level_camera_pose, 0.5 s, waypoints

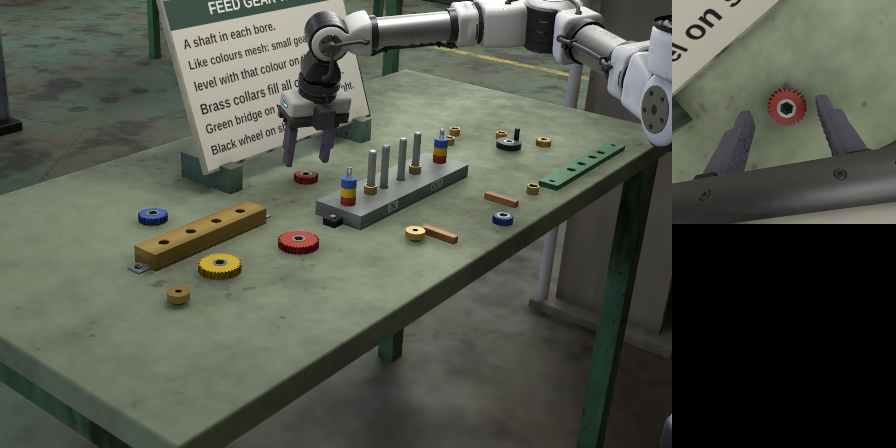R -31 545 1480, -13 98 17, 88 3 47, 59. Base. Camera 1411, 2 41 91, 100 -4 0
R492636620487598517588503547059 B500500500

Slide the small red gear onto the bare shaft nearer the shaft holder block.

R492634620494600508599505514059 B499500500
